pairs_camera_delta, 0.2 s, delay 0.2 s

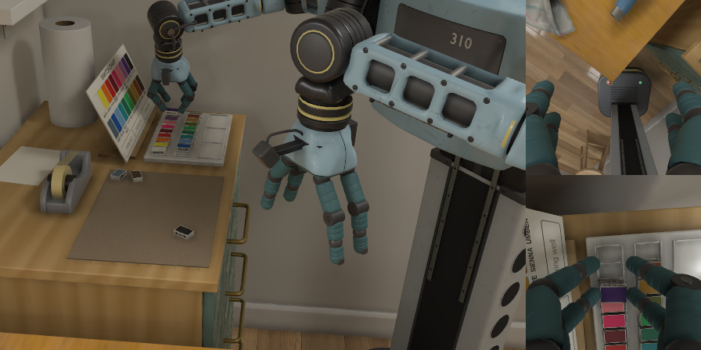R -210 -172 1471, -3 69 73, 99 10 -6, 25, tips 19 -21 131, 19 20 131, -19 21 131, -19 -21 131. L 60 55 758, -5 87 49, -59 -43 68, 112, tips 19 66 131, 19 -66 131, -19 -66 131, -19 66 131. Base. Camera 1446, 6 -87 -49

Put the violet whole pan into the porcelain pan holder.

R: position x=-2 y=-3 z=+23 rotation rx=+0.7 ry=-3.2 rz=-1.6 grip=+1 thumb thumb_x=+0 thumb_y=+0 thumb_z=+0 index index_x=+0 index_y=+0 index_z=+0 middle middle_x=+0 middle_y=-6 middle_z=-1 ring ring_x=+0 ring_y=+4 ring_z=-1 | L: position x=+0 y=+0 z=+0 rotation rx=+0.0 ry=+0.0 rz=+0.1 | base forward=+0 left=+0 turn_left=+0.0
